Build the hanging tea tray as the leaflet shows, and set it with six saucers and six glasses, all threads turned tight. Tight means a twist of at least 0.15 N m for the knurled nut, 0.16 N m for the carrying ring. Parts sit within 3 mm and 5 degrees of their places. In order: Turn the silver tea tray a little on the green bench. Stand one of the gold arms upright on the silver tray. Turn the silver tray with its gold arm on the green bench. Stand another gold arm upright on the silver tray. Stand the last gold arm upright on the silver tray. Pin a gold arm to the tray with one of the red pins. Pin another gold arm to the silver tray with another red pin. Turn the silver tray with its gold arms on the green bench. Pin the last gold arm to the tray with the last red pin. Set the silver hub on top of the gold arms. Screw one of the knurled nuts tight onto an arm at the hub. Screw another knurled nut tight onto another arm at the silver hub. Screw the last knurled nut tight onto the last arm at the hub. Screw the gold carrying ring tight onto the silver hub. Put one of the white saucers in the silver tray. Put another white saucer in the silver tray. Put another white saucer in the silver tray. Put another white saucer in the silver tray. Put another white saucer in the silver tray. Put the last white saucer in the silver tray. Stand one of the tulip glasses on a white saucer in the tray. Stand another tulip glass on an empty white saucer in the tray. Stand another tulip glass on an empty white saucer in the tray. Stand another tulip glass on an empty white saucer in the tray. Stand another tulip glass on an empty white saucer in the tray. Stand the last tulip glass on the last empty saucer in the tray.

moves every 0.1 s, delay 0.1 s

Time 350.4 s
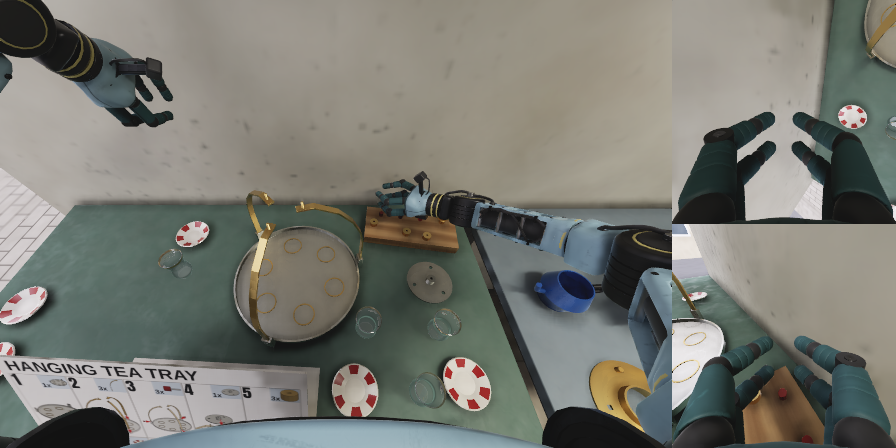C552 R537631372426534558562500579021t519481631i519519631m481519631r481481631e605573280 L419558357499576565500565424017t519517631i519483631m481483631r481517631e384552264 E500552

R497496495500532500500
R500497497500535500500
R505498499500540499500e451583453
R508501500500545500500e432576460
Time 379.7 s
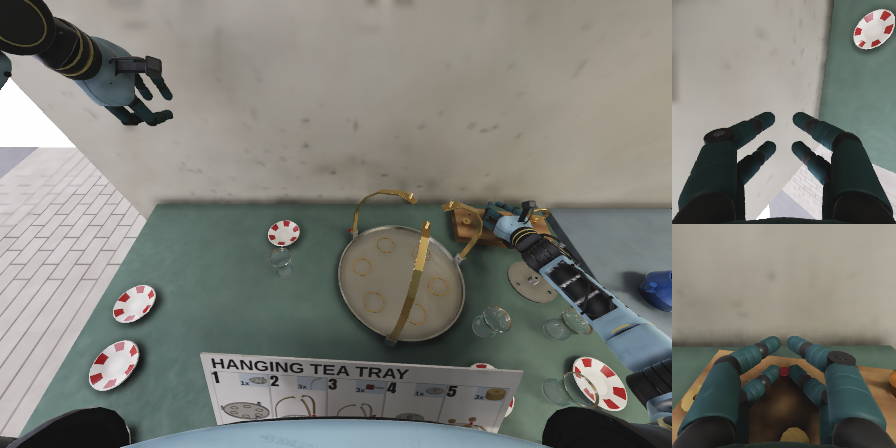C552 R621644370499534594600500501005t519489631i519511631m481512632r481488632e613594249 L419557357499576565500565424017t519517631i519483631m481483631r481517631e384552265 E500552

R500496499
R500492499
R500486499
R499480499
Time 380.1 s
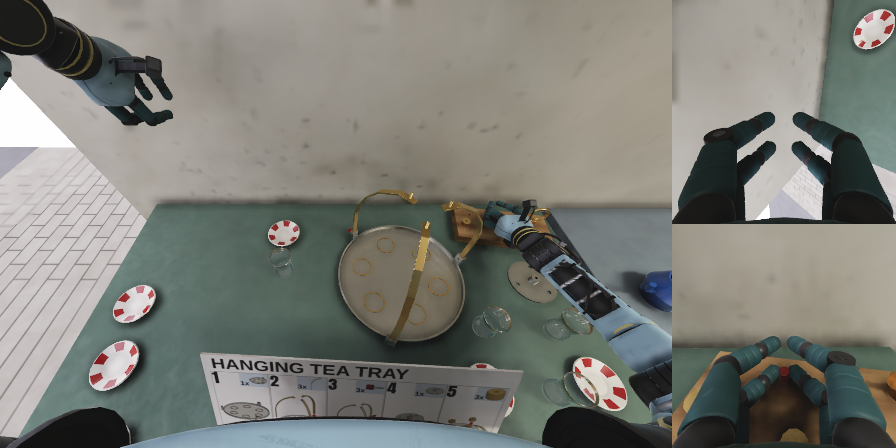C552 R621643370499534594600500501005t519489631i519511631m481512632r481488632e614594249 L419557357499576565500565424017t519517631i519483631m481483631r481517631e384552265 E500552

R499473499500501501500
R499470499499502502500
R498470498498505505500
R495474497496509510500
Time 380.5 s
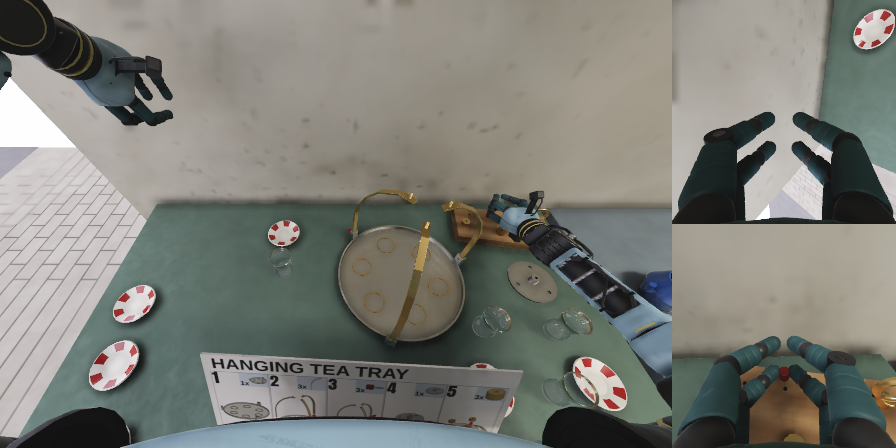C552 R621635370500535594600501499005t519489631i519511631m481512632r481488632e617589247 L419557357499576565500565424017t519517631i519483631m481483631r481517631e384552265 E500552

R492481495492514517500e506490496
R489487492488519523500e502496498
R486493490485522529500e497503500
R485497487482523532500e496505503
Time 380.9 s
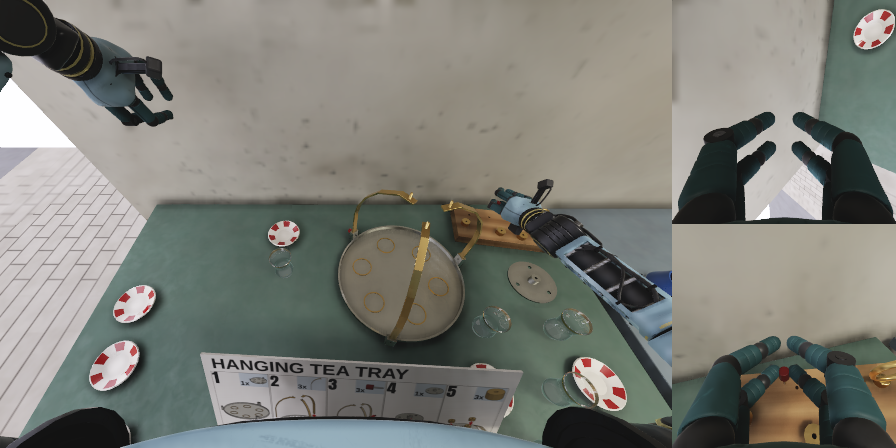C552 R619630369508544589596519482005t519489631i519511631m481512632r481488632e620585246 L419558357499576565500565424017t519517631i519483631m481483631r481517631e384552265 E500552

R483500484480522534500e497502506
R483502481478521535500e499498508
R483505477477518536500
R484508472476516537500
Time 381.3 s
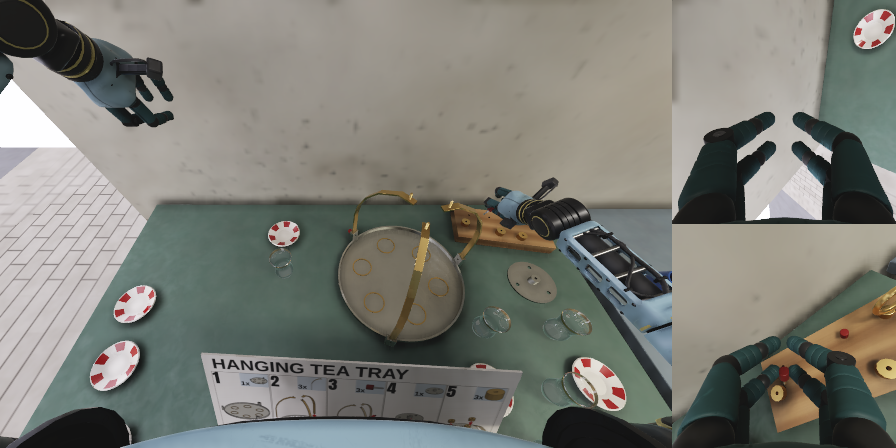C552 R614631364508566575576545452005t519489631i519511631m481512632r481488632e619586246 L419558357499576565500565424017t519517631i519483631m481483631r481517631e384552265 E500552

R484512466475513538500
R484515461476511539500
R485520456477508538500
R486524454479506536500
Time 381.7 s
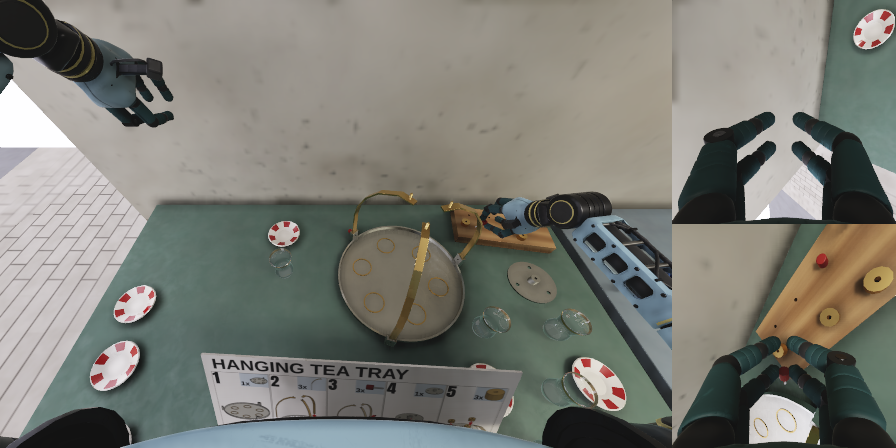C552 R608635352486583554545554429005t519489631i519511631m481512632r481488632e620585246 L419558357499576565500565424017t519517631i519483631m481483631r481517631e384552264 E500552

R488528458483503531500
R490531465487502525500
R493532475491501516500
R495529485495501509500
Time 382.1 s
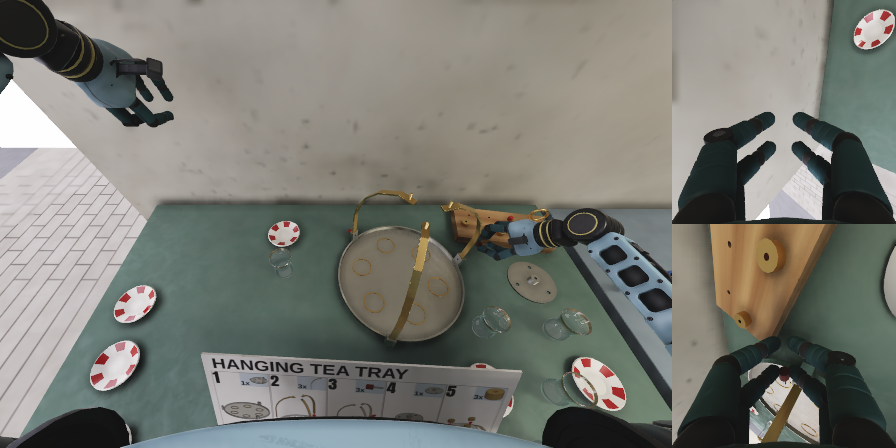C552 R604644339460582540524551418005t519489631i519511631m481512632r481488632e620586242 L419558357499576565500565424017t519517631i519483631m481483631r481517631e384552265 E500552

R496523492
R498516496499500501500
R499509498
R500504499
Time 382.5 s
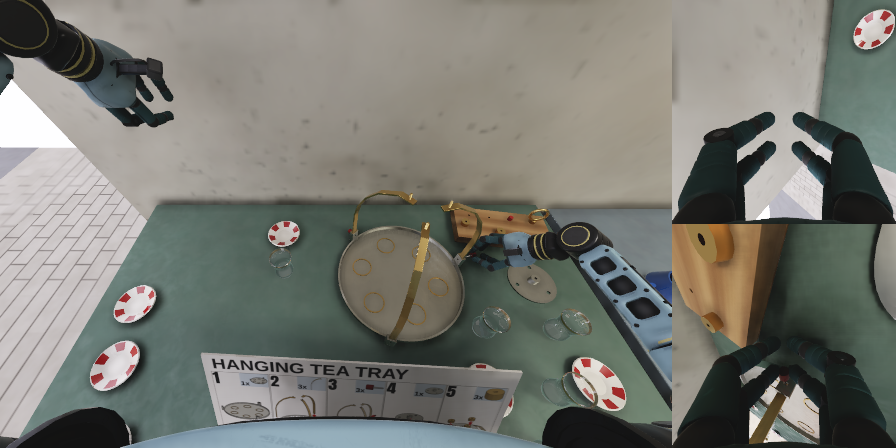C552 R602651337455581537521550416005t519489631i519511631m481512632r481488632e618590242 L419558357499576565500565424017t519517631i519483631m481483631r481517631e384552265 E500552

hold
hold
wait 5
R498499498
R497499497500501501500
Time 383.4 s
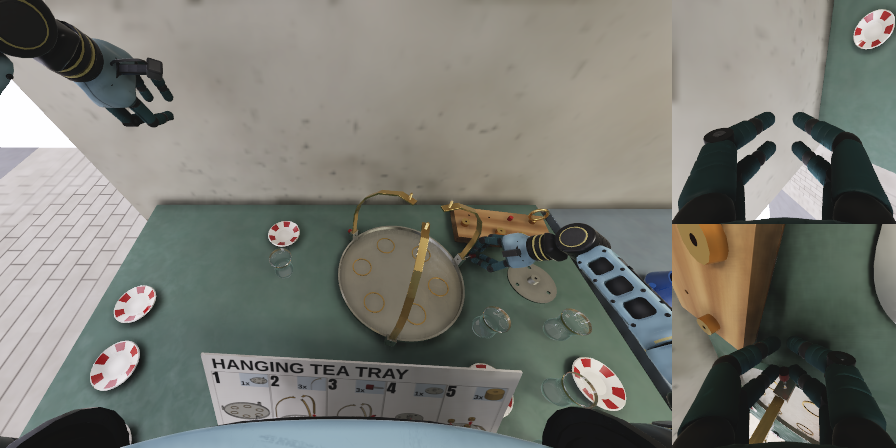C552 R602652337455582537521550416005t519489631i519511631m481512632r481488632e618590242 L419558357499576565500565424017t519517631i519483631m481483631r481517631e384552265 E500552

R496499497
R496500497500502502500
hold
hold
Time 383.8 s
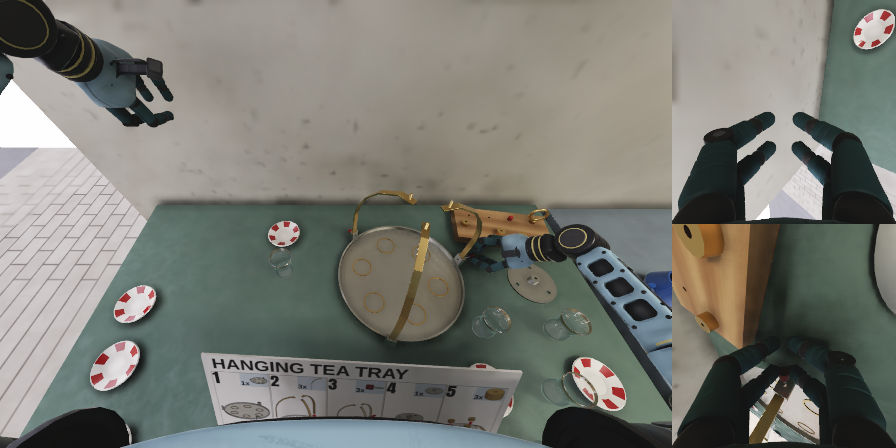C552 R601652336455581537520550416005t519489631i519511631m481512632r481488632e618590241 L419558357499576565500565424017t519517631i519483631m481483631r481517631e384552265 E500552

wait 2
R499499499
R497499498
R495499498
R494499498
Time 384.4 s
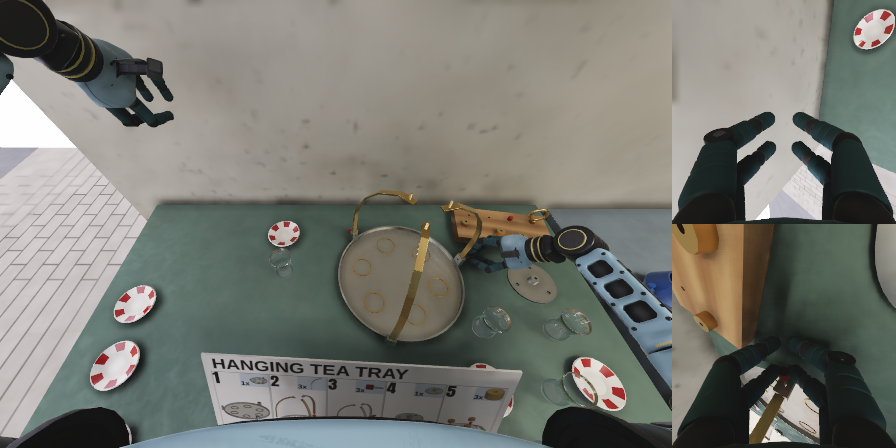C552 R601653336455581538519550416005t519489631i519511631m481512632r481488632e618591241 L419558357499576565500565424017t519517631i519483631m481483631r481517631e384552265 E500552

R494499498
R495500498
R495500498
R494499498
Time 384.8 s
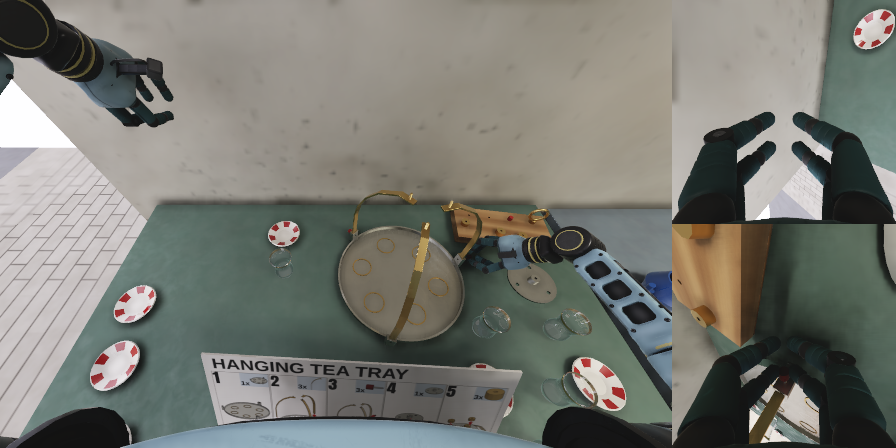C552 R599652336455581538519550416005t519489631i519511631m481512632r481488632e618591240 L419558357499576565500565424017t519517631i519483631m481483631r481517631e384552265 E500552

R494499498
R494499498
R494499498
R494499498
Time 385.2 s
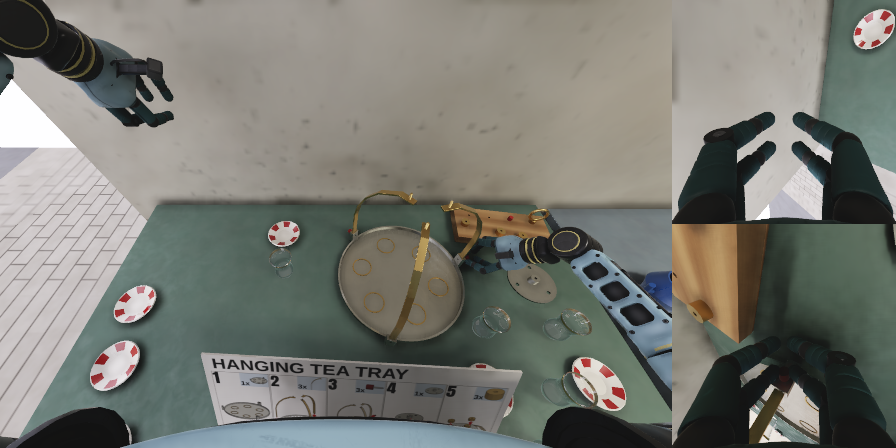C552 R597653335455581538519550415005t519489631i519511631m481512632r481488632e618591240 L419558357499576565500565424017t519517631i519483631m481483631r481517631e384552265 E500552

R495499498
hold
hold
hold
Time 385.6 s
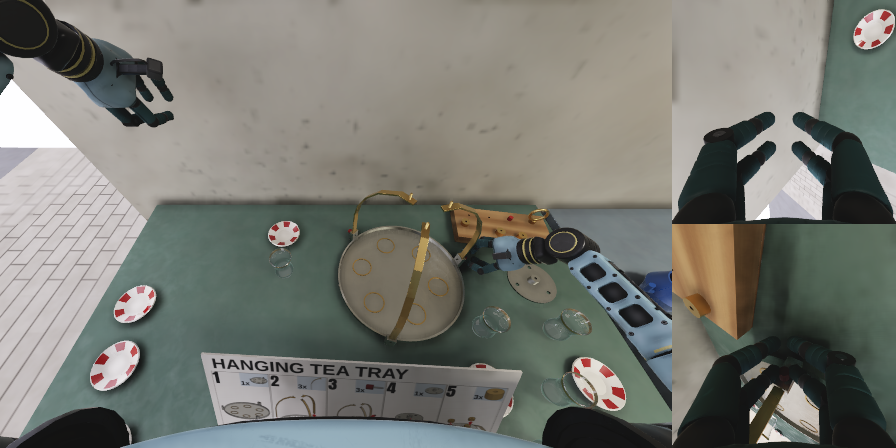C552 R596652335455581538519550416005t519489631i519511631m481512632r481488632e618591239 L419558357499576565500565424017t519517631i519483631m481483631r481517631e384552265 E500552

Rm500508500r500492500
hold
Rm500507499r500493499
R499499499500500499500r500496499
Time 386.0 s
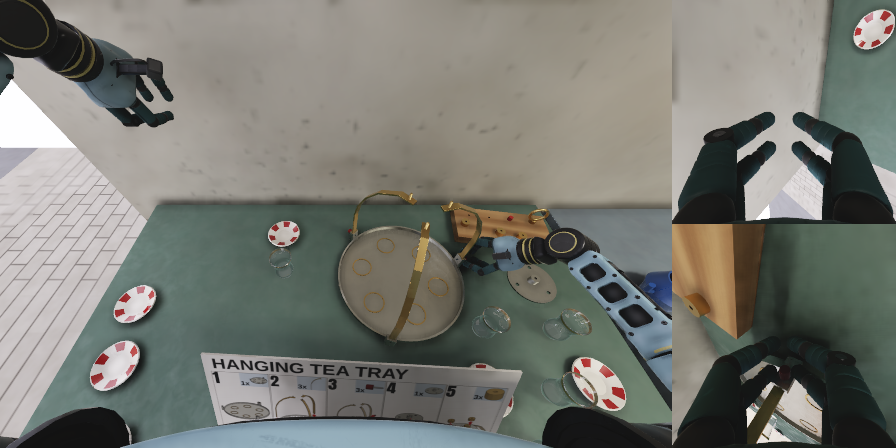C552 R595652335455581538519550416005t519489631i519511631m481516632r481484632e618591239 L419558357499576565500565424017t519517631i519483631m481483631r481517631e384552265 E500552

Rm500501499r500500499
Rm500499500
Rm500499500
hold
hold
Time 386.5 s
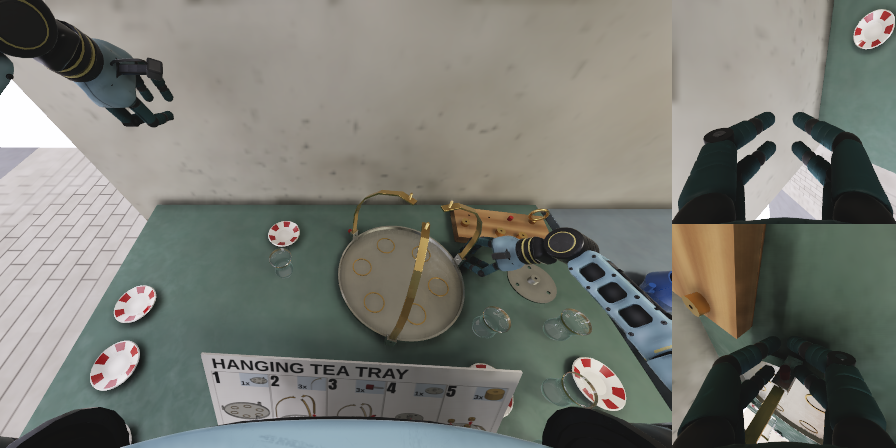C552 R595652335455581538519550415005t519489631i519511631m481519631r481481631e618591239 L419558357499576565500565424017t519517631i519483631m481483631r481517631e384552265 E500552

R503498500 L505503496t500505500i500496500m500496500r500504500
R506496500 L512508492500501500500
R509491501 L523516486499503501500t500504500m500496500
R510485501501500501500 L533524480498505502500
R510477501 L543533474496507503500
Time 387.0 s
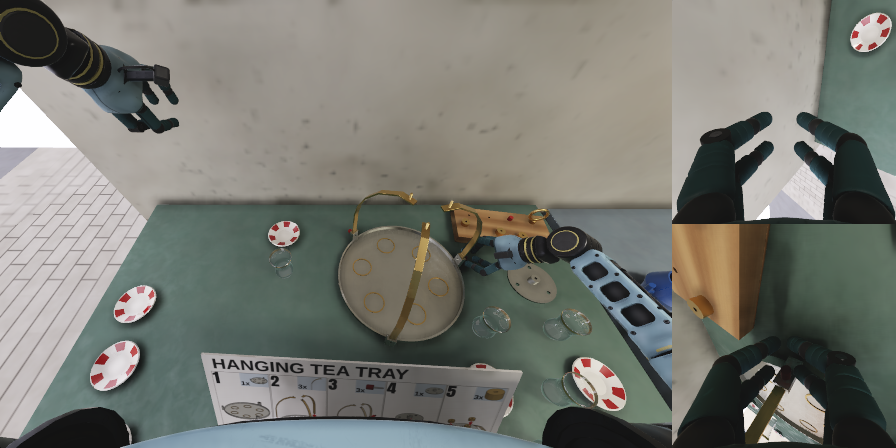C552 R597651335455581538519550416005t519489631i519511631m481519631r481481631e618590239 L423560356500576565499565424025t519521631i519480631m481480631r481520631e384553264 E500552

R510470501 L550540470495509503500
R508459501500499499500 L553545468493512504500
R504450502501498498500e514475500 L555547467492514505500
R501438503502497497500 L555549467491517505500
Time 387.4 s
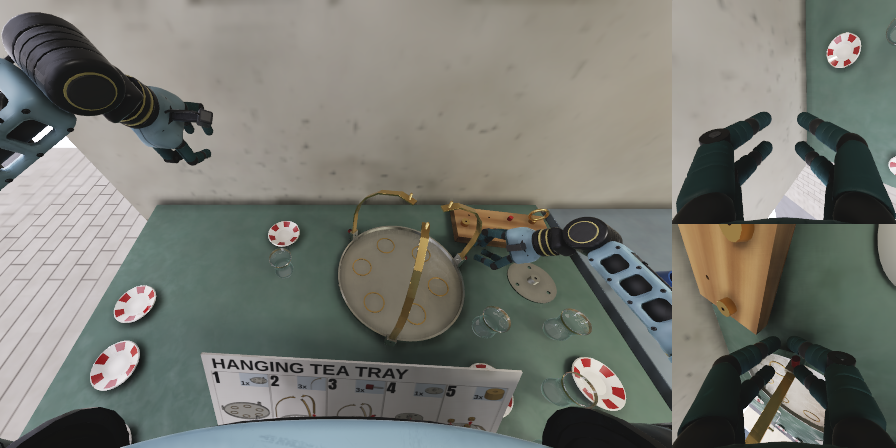C552 R600643336455581538519551416005t519489631i519511631m481519631r481481631e621586239 L438572347502579561490561421026t519521631i519479631m481479631r481521631e384556265 E500552

R498430503502496496500 L554549467490518506500
R496423504503494494500 L554549468489520506500e517514521
R493419506504492492500 L553549468489521507500
R492418508505490490500 L553550468488523508500
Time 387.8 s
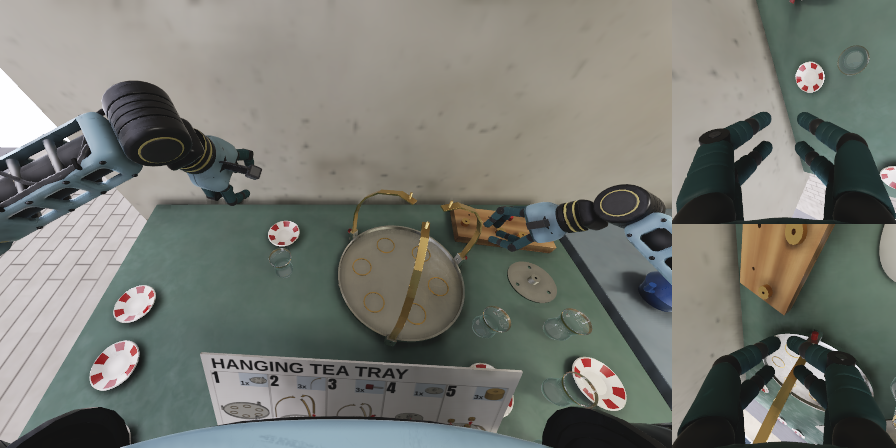C552 R600621337457582538525551418005t519489631i519511631m481519631r481481631e626576239 L456588337507586551470551419026t519521631i519479631m481479631r481521631e388561271 E500552

R490418509506488488500 L553550468487524508500
R489418512508486484500 L554550468486526509500
R487420514510483481500 L554550469486527509500
R484422518512480477500 L554550469486528509500
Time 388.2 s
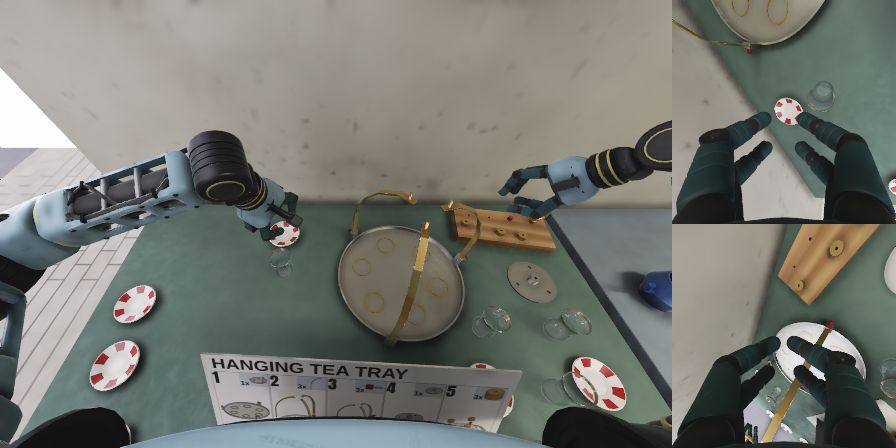C552 R597595340464585539541552425005t519489631i519511631m481518631r481482631e627568246 L474605327510593536446536424026t519521631i519479631m481479631r481521631e398567279 E500552

R482426520514477474500 L553550469485529510500
R480433522516474470500 L552550469485530510500e553518523
R479441523517472468500 L550550470485530510500e555516520
R479452523518470466500 L544549474487527509500
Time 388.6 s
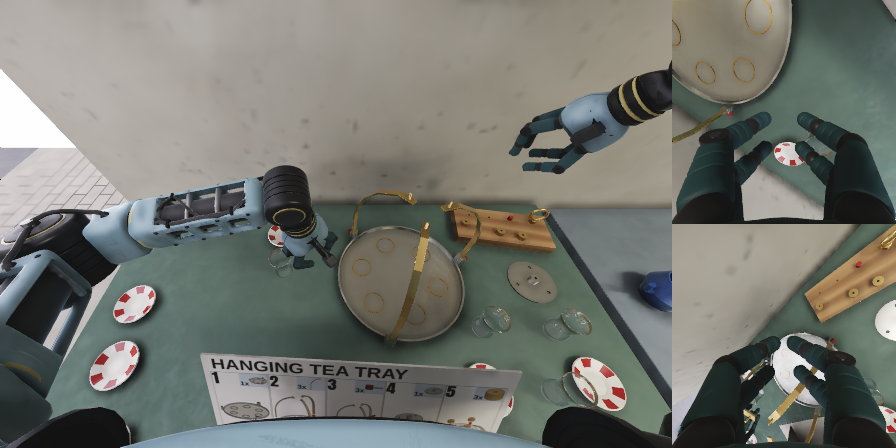C552 R593572347477587544571546446005t519489631i519511631m481518631r481482631e621567261 L491622317508598517421516441026t519521631i519479631m481479631r481521631e413573288 E500552

R481463522518470466500 L536546478489522507500
R483475519517472468500 L524540484492515505500
R485485516515476472500 L514534490495509502500
R488494511511482478500 L507525495498505501500
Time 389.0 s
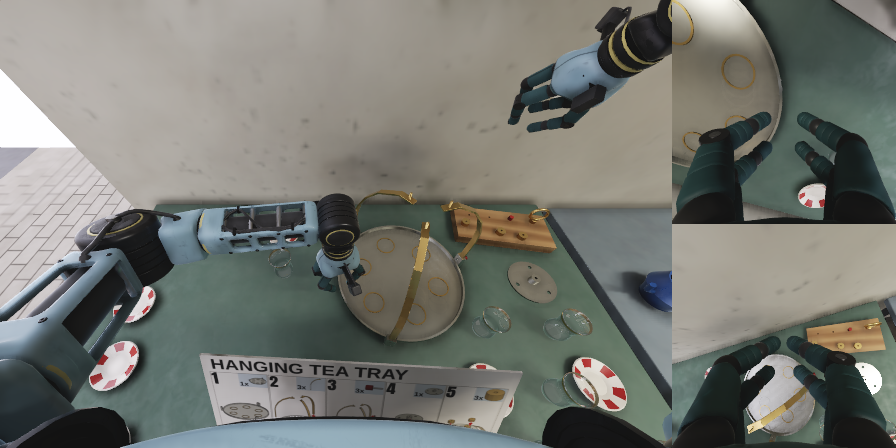C552 R588559354491584554594524477005t519489631i519511631m481518631r481482631e616562271 L503635310501600503408502462026t519521631i519479631m481479631r481521631e429578292 E500552

R491498508508487485500 L502517498
R494500504505492492500 L500510499
hold
hold
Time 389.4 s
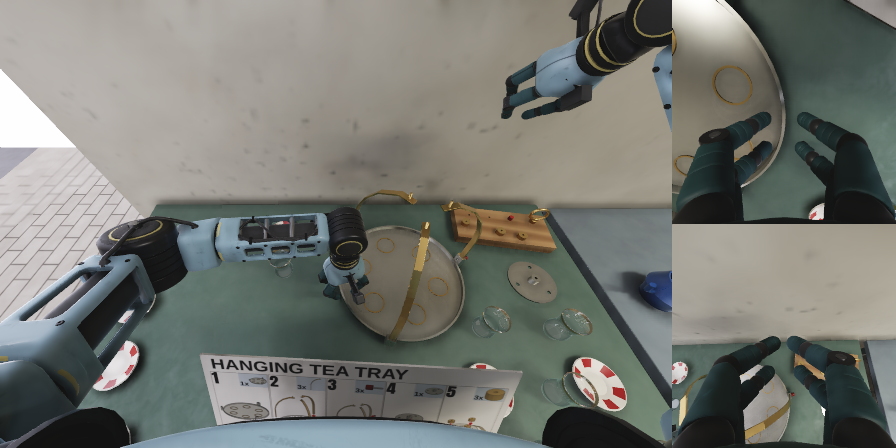C552 R584557358499578563600502499005t519489631i519511631m481518631r481482631e616562272 L506644308499600500405499467026t519521631i519479631m481479631r481521631e432581291 E500552

hold
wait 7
L498499499
R498499498
hold
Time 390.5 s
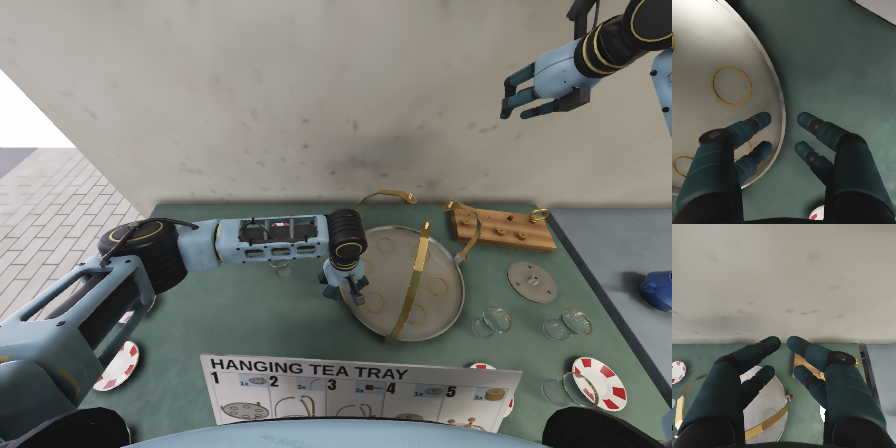C552 R584557359498577564600501501005t519489631i519511631m481518631r481482631e616562272 L506645308500600500405500468026t519521631i519479631m481479631r481521631e432581291 E500552

hold
hold
L499502500
L499505500
L500509500500500499500
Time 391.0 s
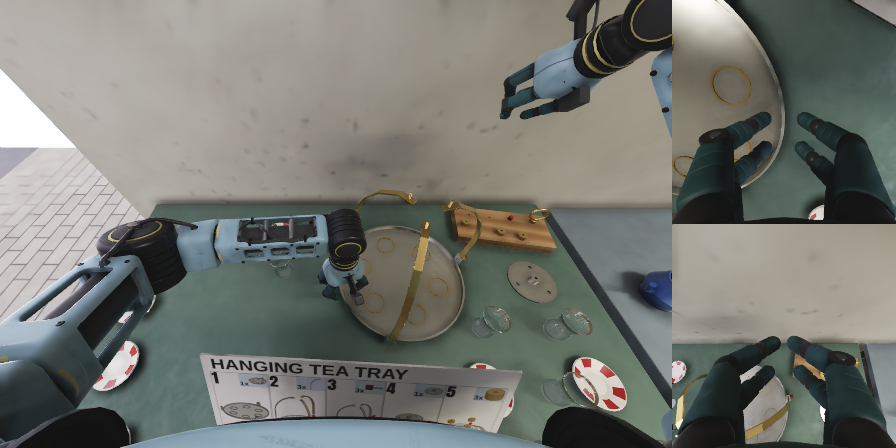C552 R584557358498577564600501501005t519489631i519511631m481518631r481482631e616562272 L506645308500600500405500468026t519521631i519479631m481479631r481521631e432581291 E500552

L500513499
L500516499
L499518499
L499516499
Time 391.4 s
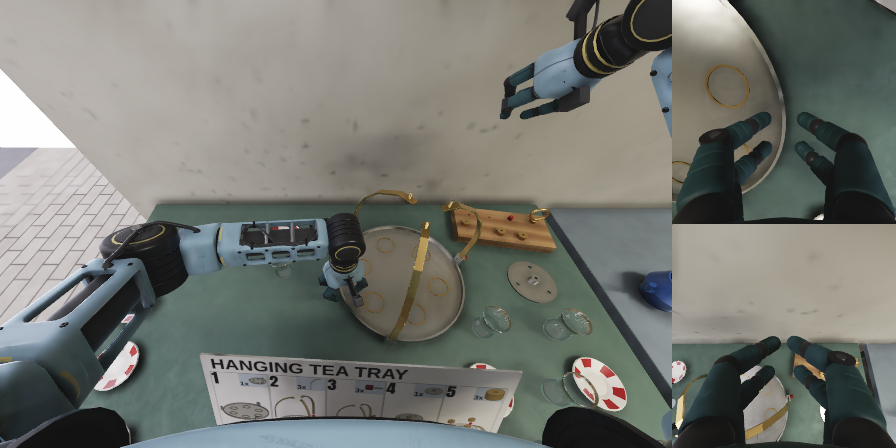C552 R584557358498577564600501501005t519489631i519511631m481518631r481482631e616562272 L506648308500600500405500468026t519521631i519479631m481479631r481521631e432583290 E500552

L499514499
L499510499
L499507499
L499504499
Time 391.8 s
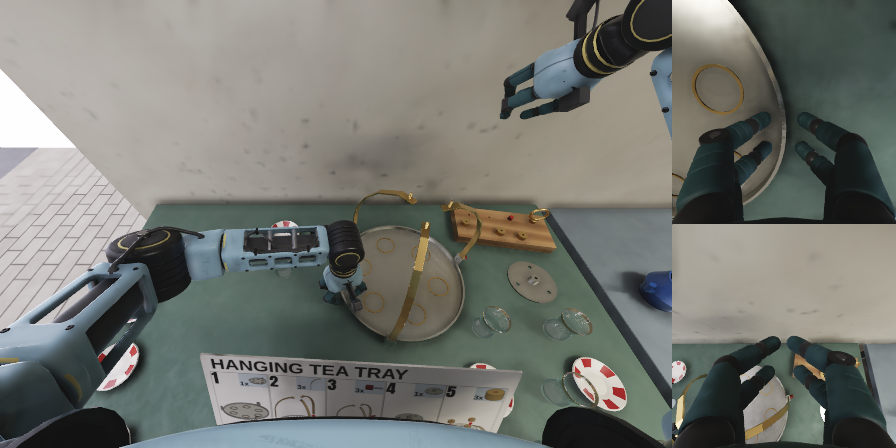C552 R584557358498577564600501501005t519489631i519511631m481518631r481482631e616562272 L506653308500600500405500467026t519521631i519479631m481479631r481521631e433585289 E500552

hold
hold
hold
Lt500495500i500506500m500506500r500494500
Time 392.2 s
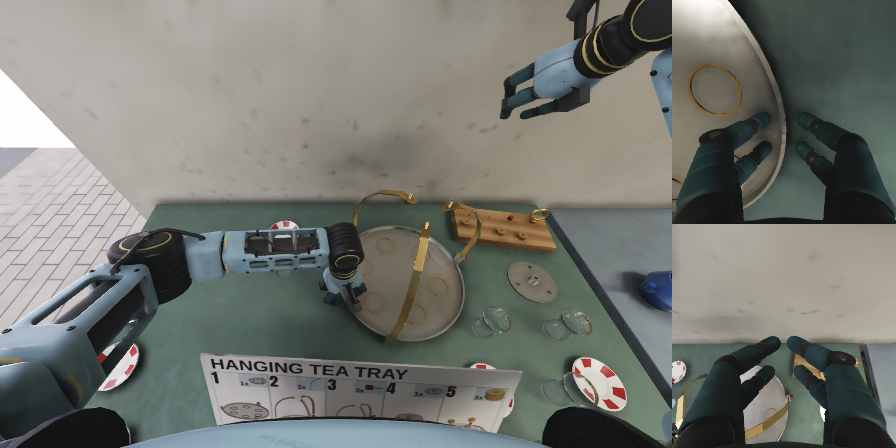C552 R584557358498577564600501501005t519489631i519511631m481518631r481482631e616562272 L506654308500600500405500468026t519521631i519479631m481479631r481521631e433585289 E500552

hold
Lt500495500r500494500
Lt500495500i500506500m500506500r500494500
Lt500495500i500506500m500506500r500494500
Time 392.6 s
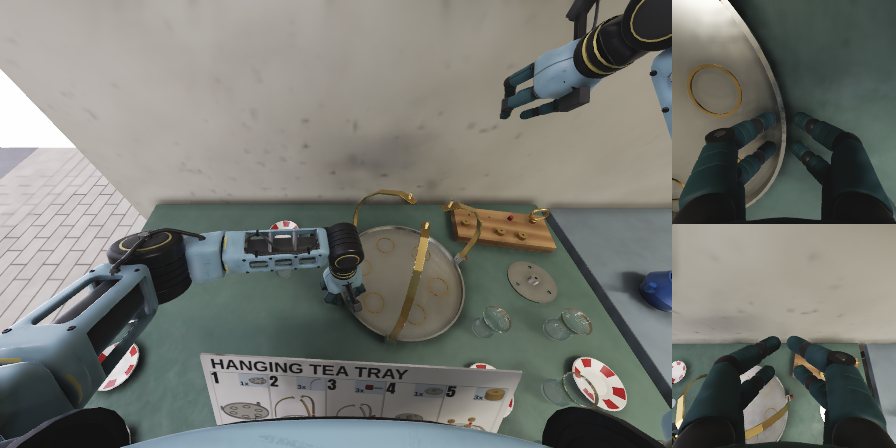C552 R584557358498577564600501501005t519489631i519511631m481518631r481482631e616562272 L506654308500600500405500468016t519516631i519484631m481484631r481515631e433585289 E500552

Lt500495500i500506500r500494500
Lt500495500i500506500m500506500r500494500
Lt500495500i500506500m500506500r500494500
Lt500495500i500501500m500506500r500495500
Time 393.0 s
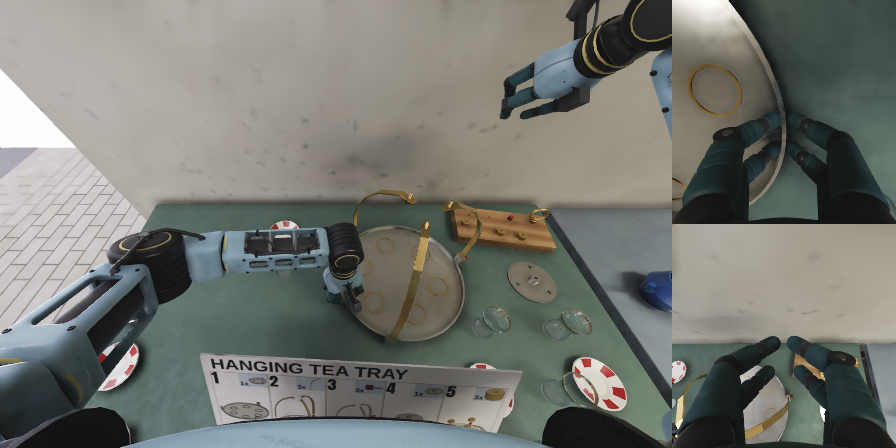C552 R584557358498577564600501501005t519489631i519511631m481518631r481482631e616562272 L506654308500600500405500468005t519511631i519490631m481490631r481509632e433585289 E500552

Li500502499m500502499r500498499
Lt500491495i500517492m500516492r500483491
Lt500482489i500531481m500530481r500470480
Lt500476483i500539470m500538470r500462470
R499499499 Lt500477485i500537471m500537471r500463471
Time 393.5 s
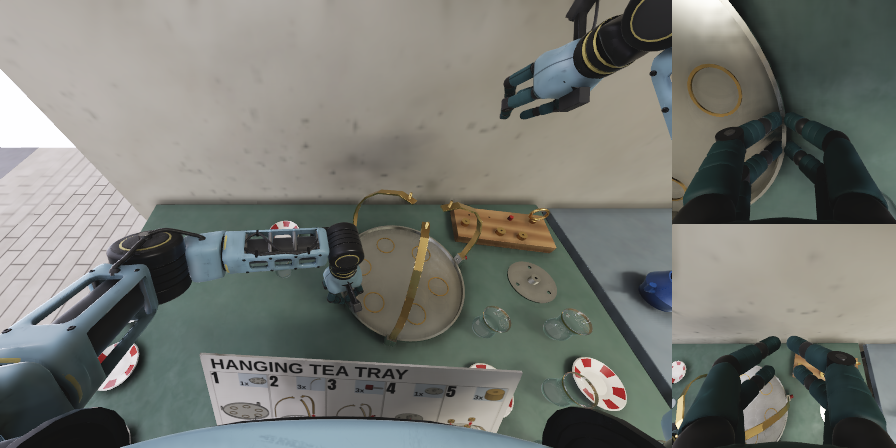C552 R584557358498577564600501501005t519489631i519511631m481518631r481482631e616562272 L506654308500600500405500467000t519506630i519492631m481493631r481506631e433585289 E500552

L499499499m500536472
Li500536472
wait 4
L499498499
L499497499
L499496499
L499495499
L498494499
L498494499500501500500
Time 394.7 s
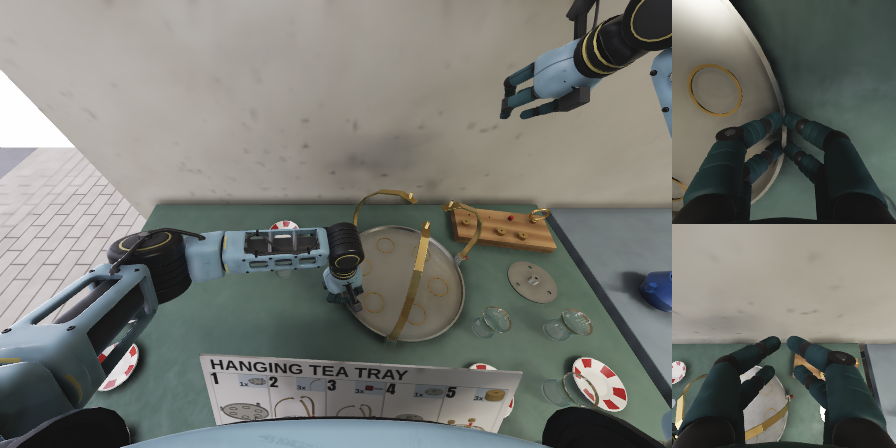C552 R584557358498577564600501501005t519489631i519511631m481518631r481482631e616562272 L506654308500600500405500467000t519506630i519493631m481493631r481506631e433585289 E500552

L496495500500504500500
L494495501500507500500
L491496503500511500500
L489494505500514500500
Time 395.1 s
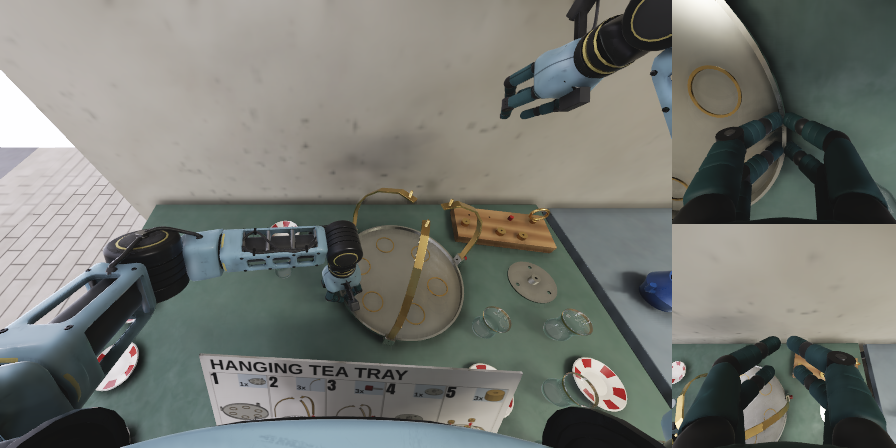C552 R584557358498577564600501501005t519489631i519511631m481518631r481482631e616562272 L505653309500600500405500470000t519506630i519492631m481493631r481506631e432585289 E500552

L486494508500518500500t500479487i500537472
L485495511500521500500
L484496515500523500500e492489503
L483497518500523500500e493488504
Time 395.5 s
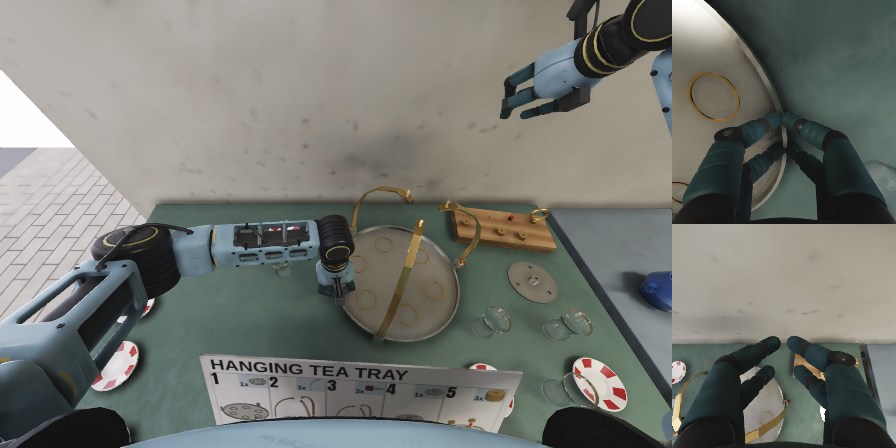C552 R584557358498577564600501501005t519489631i519511631m481518631r481482631e616562271 L501652312500600500401500489000t519504629i519491631m481495630r481508632e429583290 E500552

L484497522500522500500t499481488i500539471m500533474r500461470
L485497525500521500500
L487497529500520500500
L488497531501518500500
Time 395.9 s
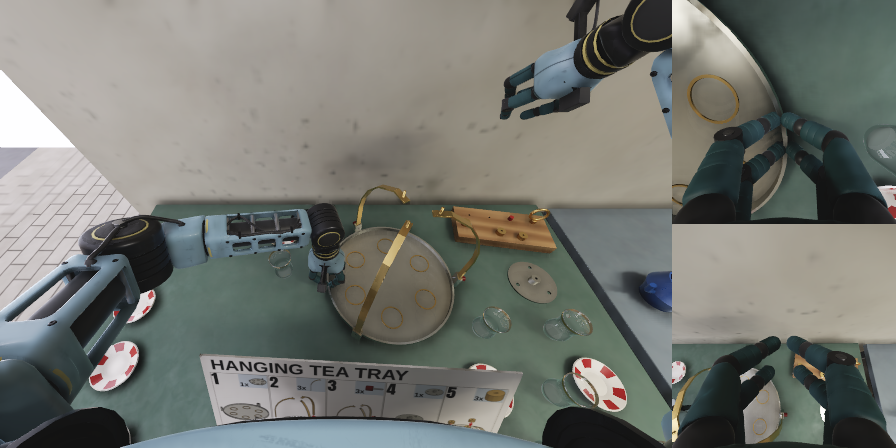C552 R584557358498577564600501501005t519489631i519511631m481518631r481482631e616562271 L496653319500600499401500512000t519504629i519490632m481495630r481508632e427580290 E500552

L490497533501516500500
L492497534501513500500
L494497535501511500500
L496497535501510500500
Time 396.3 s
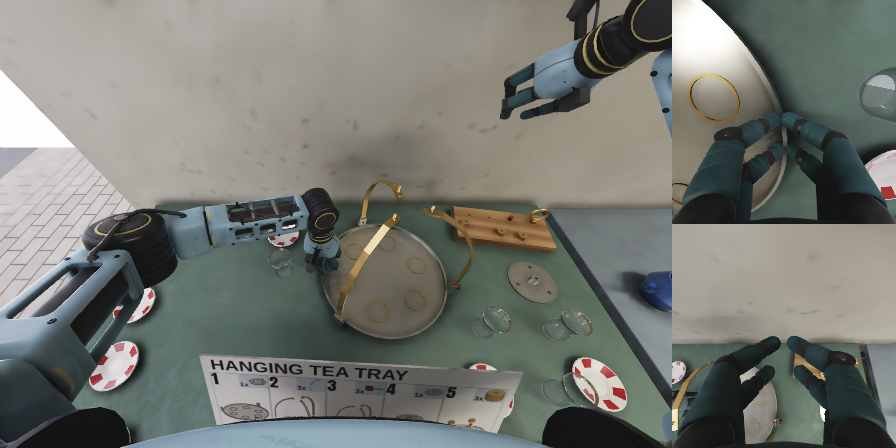C552 R584557358499577564600501501005t519489631i519511631m481518631r481482631e616562271 L493653330500600499404500528000t519504629i519491631m481495630r481508632e429578292 E500552

L497497534501508500500
L498497532501507500500t499482489i500539470r500461469
L499497528501506500500i500540469
L499497524
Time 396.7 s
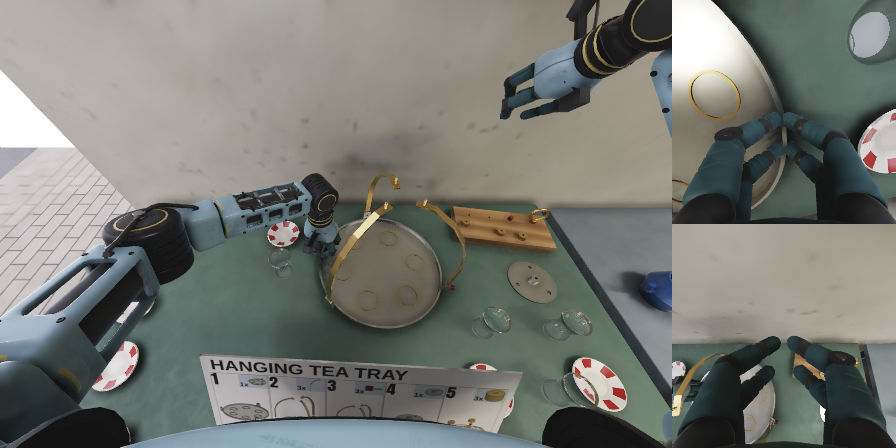C552 R584557358499577564600501501005t519489631i519511631m481518631r481482631e616562271 L492653341500600499407501536000t519505629i519491631m481494631r481507631e435577293 E500552

L499498518501503500500
L499499513
L499499508
L499500504501501500500
